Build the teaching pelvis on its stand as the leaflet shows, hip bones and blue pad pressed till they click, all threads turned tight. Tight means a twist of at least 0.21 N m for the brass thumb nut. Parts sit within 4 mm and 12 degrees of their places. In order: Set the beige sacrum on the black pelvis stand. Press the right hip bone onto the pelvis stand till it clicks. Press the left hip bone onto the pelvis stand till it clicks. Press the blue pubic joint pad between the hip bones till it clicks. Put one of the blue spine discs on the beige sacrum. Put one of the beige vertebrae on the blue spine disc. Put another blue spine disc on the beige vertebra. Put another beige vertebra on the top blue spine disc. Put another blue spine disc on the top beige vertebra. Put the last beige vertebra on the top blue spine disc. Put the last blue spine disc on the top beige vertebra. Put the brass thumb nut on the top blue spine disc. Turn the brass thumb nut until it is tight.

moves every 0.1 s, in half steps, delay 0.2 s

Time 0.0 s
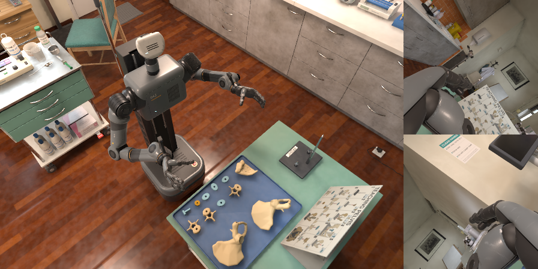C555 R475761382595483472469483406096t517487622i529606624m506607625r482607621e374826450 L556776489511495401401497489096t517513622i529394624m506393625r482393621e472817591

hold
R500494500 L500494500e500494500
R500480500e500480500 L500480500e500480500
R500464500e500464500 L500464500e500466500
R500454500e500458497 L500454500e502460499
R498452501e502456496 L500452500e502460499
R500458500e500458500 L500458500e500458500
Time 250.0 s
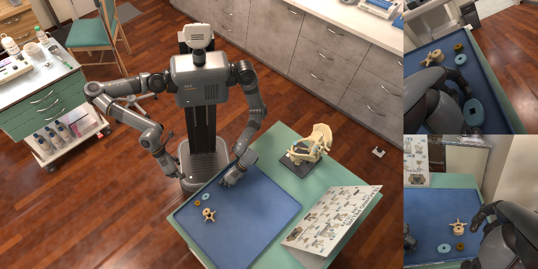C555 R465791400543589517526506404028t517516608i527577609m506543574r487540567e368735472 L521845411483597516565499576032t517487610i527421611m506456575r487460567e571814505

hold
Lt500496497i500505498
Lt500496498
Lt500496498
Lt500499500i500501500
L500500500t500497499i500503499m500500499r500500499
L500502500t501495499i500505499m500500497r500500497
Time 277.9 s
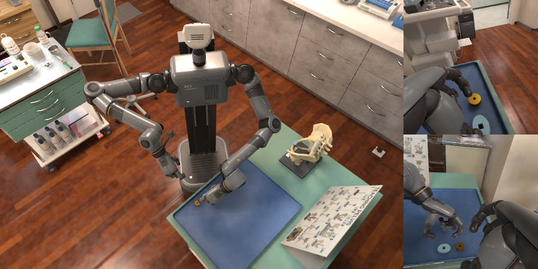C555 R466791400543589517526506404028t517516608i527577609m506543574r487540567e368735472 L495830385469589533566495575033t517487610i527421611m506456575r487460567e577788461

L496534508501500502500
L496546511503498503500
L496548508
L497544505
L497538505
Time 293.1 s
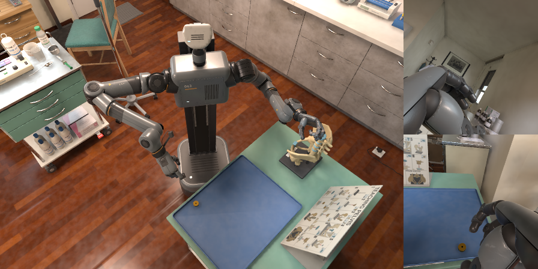C555 R465791400543589517526506404028t517516608i527577609m506543574r487540567e368734472 L604756418467509406420550533038t517480624i526426625m506426625r487460567e580800550

L408542465508526478500
L409542466508524478500
L408540468509524477500
L408540468509526477500
L409540466508526478500
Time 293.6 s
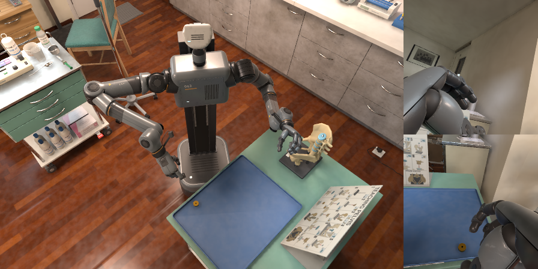C555 R465791400543589517526506404028t517516608i527577609m506543574r487540567e368734472 L578767409450523416441562552038t517480624i526426625m506426625r487460567e585799545

L411540465508524478500
L408540465509524477500
L406540466509524477500
L408542468509524477500
L409542466509524474500
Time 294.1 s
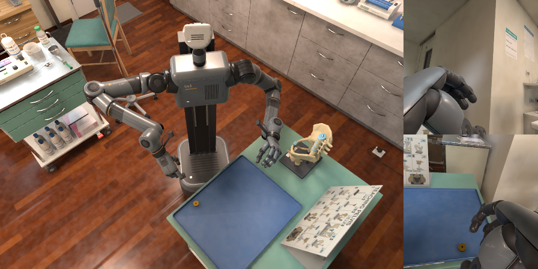C555 R466791400543589517526506404028t517516608i527577609m506543574r487540567e368734472 L555777401440539430466567566038t517480624i526426625m506426625r487460567e594796535

L411546468511526470500e565430396
L413550471515528464500e563406382
L422550472515526464500e546398378
L426550473513524463500e525400374
L427548475515524462500e505408376
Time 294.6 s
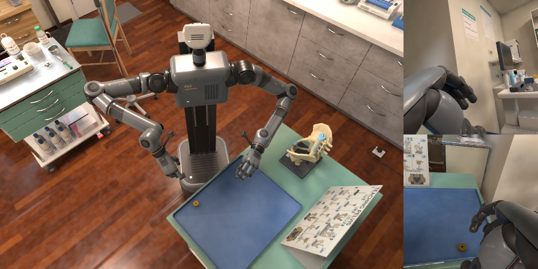C555 R466791400543589517526506404028t517516608i527577609m506543574r487540567e368734472 L527792392440564452505564577038t517480624i526426625m506426625r487460567e610778503

L426550473515526462500e484418375
L423552473515526462500e464422373
L420552473515526459500e446414370
L419554474515526459500e426404371
L416552474514526460500
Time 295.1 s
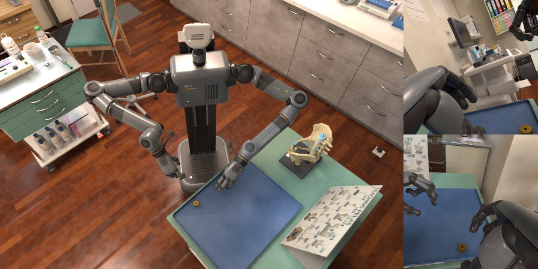C555 R466791400543589517526506404028t517516608i527577609m506543574r487540567e368734472 L506807386457586474543546578038t517480624i526426625m506426625r487460567e604757469

L416550474514526460500
L420548476514524460500
L431540477510522465500
L449530483508516475500
L468516490503510485500
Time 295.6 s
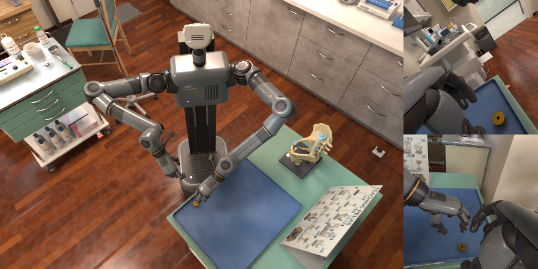C555 R465791400543589517526506404028t517516608i527577609m506543574r487540567e368735472 L485822380487599493573514567038t517480624i526426625m506426625r487460567e570732441

L489504496
L500500500
hold
hold
L499522506503498500500
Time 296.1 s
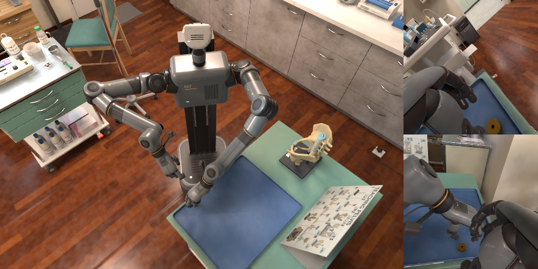C555 R466791400543589517526506404028t517516608i527577609m506543574r487540567e368735472 L479826378496600496578506563038t517480624i526426625m506426625r487460567e559727438

L501546510504498499500
L503554510
L502550506
L501546504
L500538503
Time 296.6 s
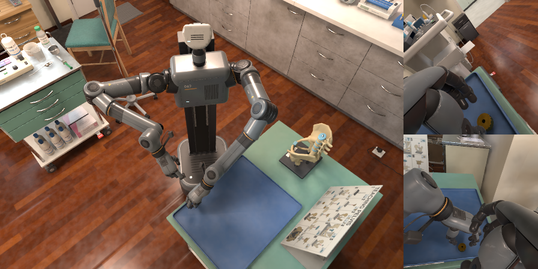C555 R465791400543589517526506404028t517516608i527577609m506543574r487540567e368735472 L480835380497600498577504563038t517480624i526426625m506426625r487460567e560736437

L500520500
L500506500
hold
hold
Lt500495500i500505500m500505500
hold
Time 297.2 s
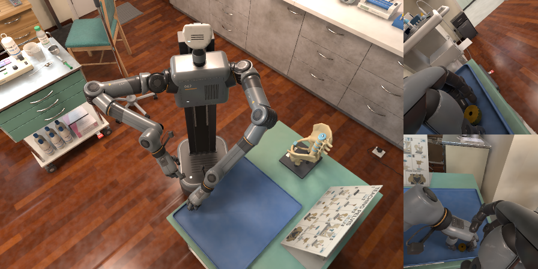C555 R465791400543589517526506404028t517516608i527577609m506543574r487540567e368735472 L480841380497600498577504563038t517481624i526426625m506426625r487460567e560742437

Lt500495500i499505500m500505500
Lt500495500i499505500m500506500
Lt500495500i499505500m500505500
Lt500495500i499506500m500506500
Lt500494500i499506500m500499500
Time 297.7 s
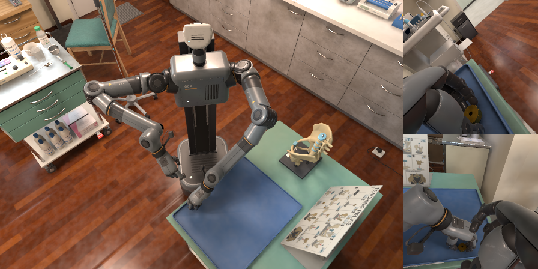C555 R466791400543589517526506404028t517516608i527577609m506543574r487540567e368735472 L480841380497600498577504563026t517476624i525434625m506434625r487460567e560742437

Lt500499500i500501500m500501500
Lt500495499i500502499m500503499r500500499
Lt501490497i500504498m500505498r500500497
hold
Lr500500497
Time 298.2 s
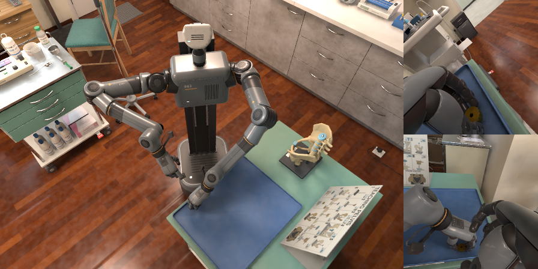C555 R465791400543589517526506404028t517516608i527577609m506543574r487540567e368735472 L480841380497600498577504563022t517474624i525436625m506436625r487460566e560742437

Li500504499m500504499r500500497
Lr500500497
Lr500500497
L500488500
L500464500r500499497
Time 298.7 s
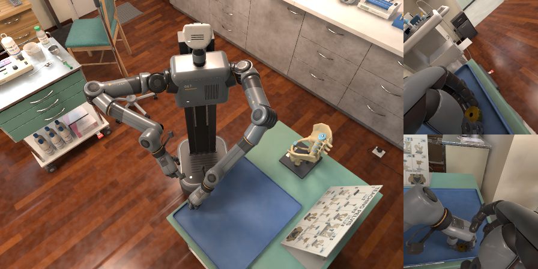C555 R465791400543589517526506404028t517516608i527577609m506543574r487540567e368735472 L480841380497600498577504563021t517474623i525436625m506437625r487460561e560742437

L510444502501494502500
L529434510500486500500
L552438519500474500500i500505499r500499498e556444523
L576448528502464499500e574458532
L589458532502456499500e584468542
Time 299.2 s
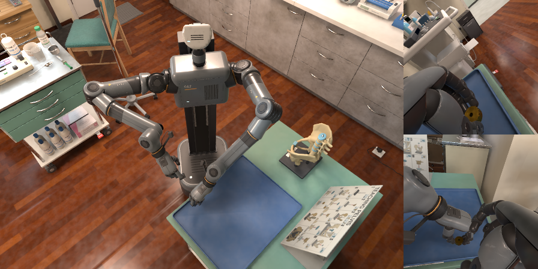C555 R465791400543589517526506404028t517516608i527577609m506543574r487540567e368734472 L486827382497600497570504571021t517473623i525436625m506437625r487458558e567730440

L592460532502454499500e577474545
L589460532502456499500e569472549
L587460532502456499500e561470551
L574466529502462499500e546474545
L558476522502472499500e532480536
